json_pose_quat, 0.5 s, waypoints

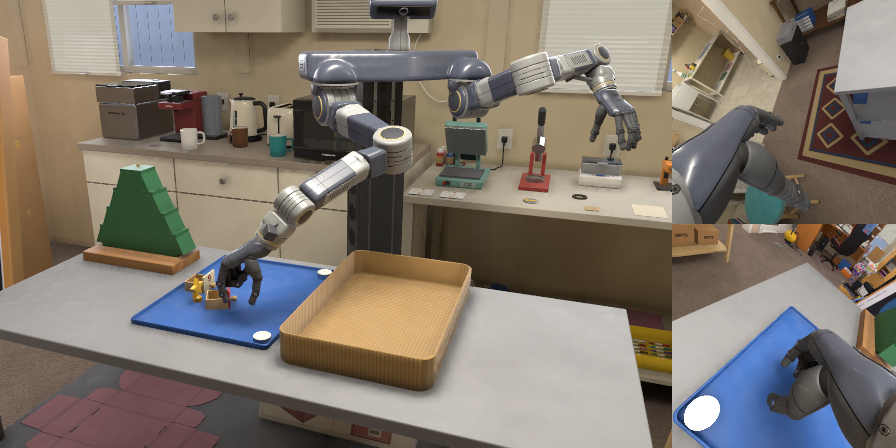R 454 -557 68, 11 -8 -99, -44 -90 2, 26, tips 15 18 124, 15 75 125, 6 44 74, -10 40 66, -21 39 60. L 366 473 336, 0 0 -100, -100 0 0, 96, tips 15 12 123, 21 -106 124, 4 -106 125, -13 -107 122, -28 -104 102. Base. Camera 1631 -737 629, -90 31 -32, 32 95 0
{"right": {"position": [0.454, -0.557, 0.068], "rotation": [0.027, 0.972, -0.225, 0.063], "gripper": 0.026, "thumb": [0.015, 0.018, 0.124], "index": [0.015, 0.075, 0.125], "middle": [0.006, 0.044, 0.074], "ring": [-0.010, 0.040, 0.066], "little": [-0.021, 0.039, 0.060]}, "left": {"position": [0.366, 0.473, 0.336], "rotation": [0.000, -0.707, 0.707, 0.001], "gripper": 0.096, "thumb": [0.015, 0.012, 0.123], "index": [0.021, -0.106, 0.124], "middle": [0.004, -0.106, 0.125], "ring": [-0.013, -0.107, 0.122], "little": [-0.028, -0.104, 0.102]}, "base": [0.000, 0.000, 0.000]}

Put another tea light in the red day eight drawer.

{"right": {"position": [0.544, -0.528, 0.068], "rotation": [0.048, 0.927, -0.353, 0.121], "gripper": 0.029, "thumb": [0.015, 0.017, 0.124], "index": [0.015, 0.077, 0.125], "middle": [0.007, 0.044, 0.074]}, "left": {"rotation": [0.001, -0.707, 0.707, 0.001]}}
